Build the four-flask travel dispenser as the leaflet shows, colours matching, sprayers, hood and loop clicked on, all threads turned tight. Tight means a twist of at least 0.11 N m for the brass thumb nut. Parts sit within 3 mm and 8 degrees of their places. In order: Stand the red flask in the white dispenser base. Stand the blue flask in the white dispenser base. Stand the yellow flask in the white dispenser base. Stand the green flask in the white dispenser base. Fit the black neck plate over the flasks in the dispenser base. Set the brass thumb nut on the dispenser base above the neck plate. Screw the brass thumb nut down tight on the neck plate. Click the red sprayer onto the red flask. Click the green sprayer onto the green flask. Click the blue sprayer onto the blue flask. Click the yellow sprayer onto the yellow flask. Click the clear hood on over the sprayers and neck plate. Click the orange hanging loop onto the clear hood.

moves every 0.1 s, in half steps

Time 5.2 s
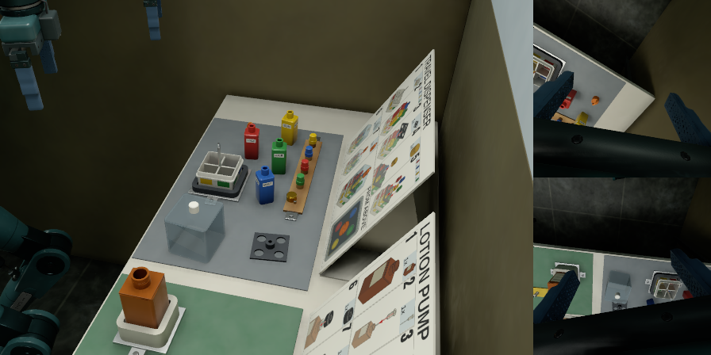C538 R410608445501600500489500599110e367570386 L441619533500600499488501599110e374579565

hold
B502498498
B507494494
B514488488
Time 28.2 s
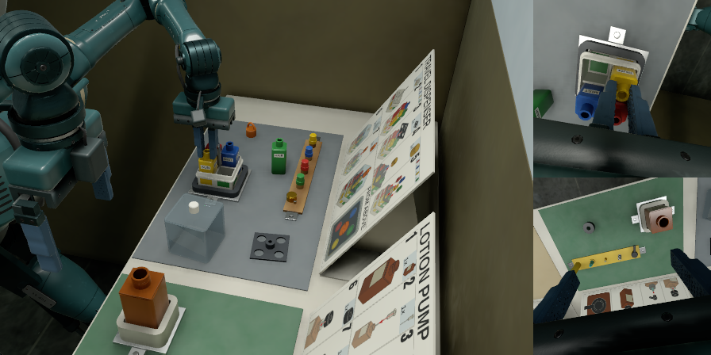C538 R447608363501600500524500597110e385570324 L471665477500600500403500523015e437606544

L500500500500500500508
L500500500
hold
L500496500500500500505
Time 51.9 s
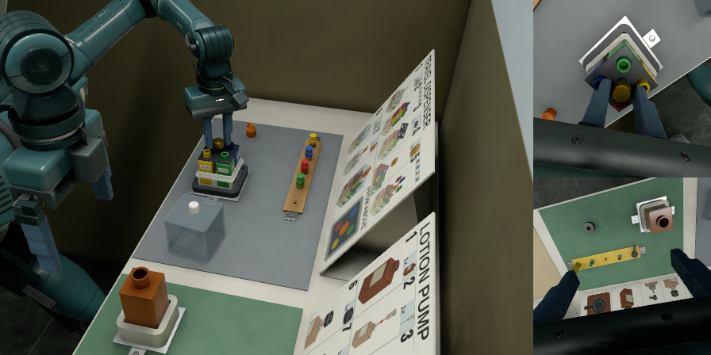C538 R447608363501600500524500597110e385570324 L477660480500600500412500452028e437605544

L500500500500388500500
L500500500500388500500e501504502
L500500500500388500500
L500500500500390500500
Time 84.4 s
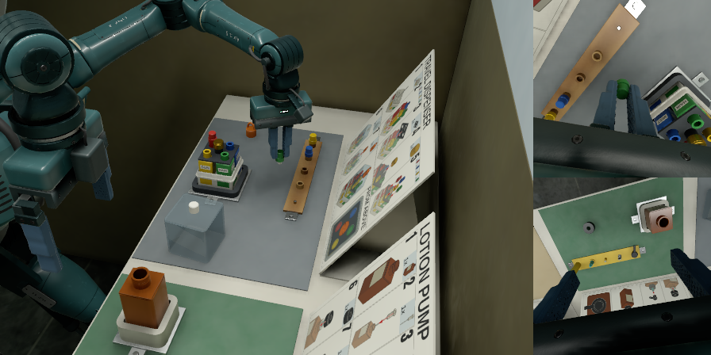C538 R447608363501600500524500597110e385570323 L506661475501600500403501476014e454605528

L411458499e458482543
L411458499e460482536
L411458499
L422464500
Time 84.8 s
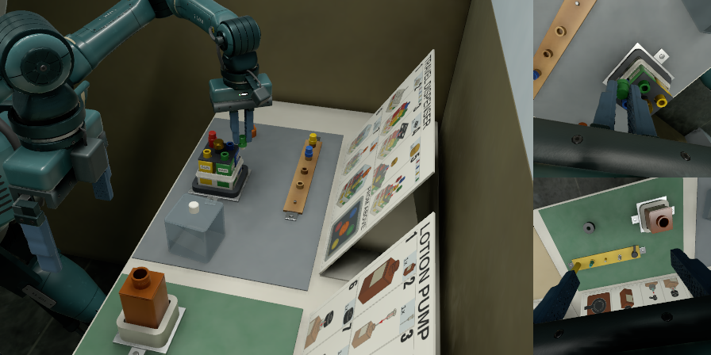C538 R447608363501600500524500597110e385570323 L487652475501600500403501476014e445602536

L439472502
L460482499
L483494498
hold
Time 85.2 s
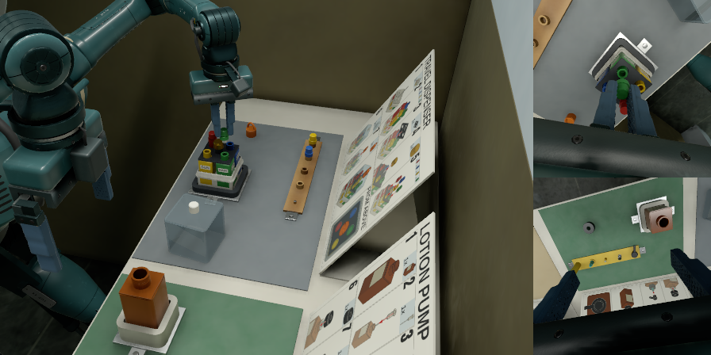C538 R447608363501600500524500597110e385570323 L480649475500600500403500476014e441601539

hold
L500512500
L499524498
L499528498
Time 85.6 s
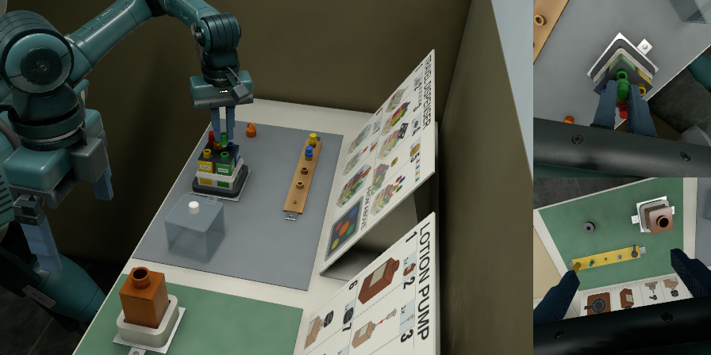C538 R447608363501600500524500597110e385570323 L480653475500600500403500476014e442602539

L500524500
L500520500
L500520500
L500520500
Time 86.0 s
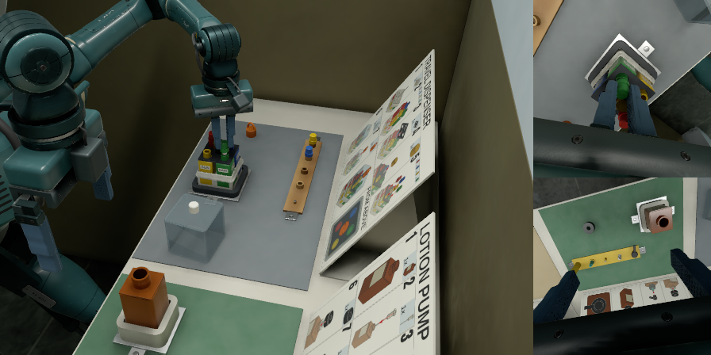C538 R447608363501600500524500597110e385570323 L480657475500600500403500476014e442604540

L500520500
L500518500
L500518500
L500520500
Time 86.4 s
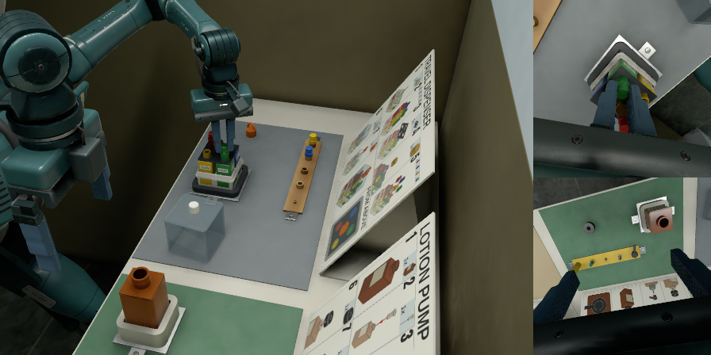C538 R446608363501600500524500597110e385570323 L480659475501600500403500475014e442605540

hold
hold
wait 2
L500508500
L500502500500500500510e497492500
